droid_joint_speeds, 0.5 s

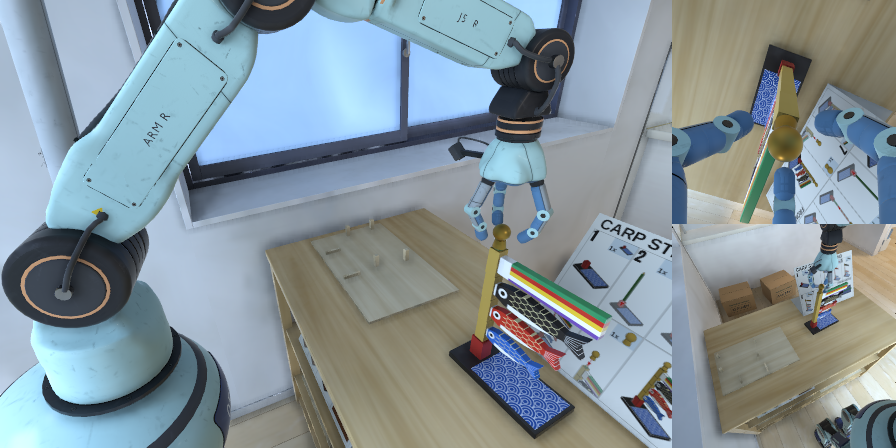R joints 6 31 76 1 66 -1, 564 -64 307, 0 0 -100, 99 -10 0, 53, tips 0 -34 147, 30 17 146, -29 17 147. Torso joints 292. Base. Camera 142 -447 606, 29 83 -47, 93 -37 -7

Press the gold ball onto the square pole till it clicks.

[0.00, -0.31, 0.18, 0.00, 0.13, 0.00, 0.63, 0.000, 0.000, 0.000, 0.000, 0.000, 0.000, 0.000, 0.000, 0.000, 0.000, 0.000, 0.000, 0.000]
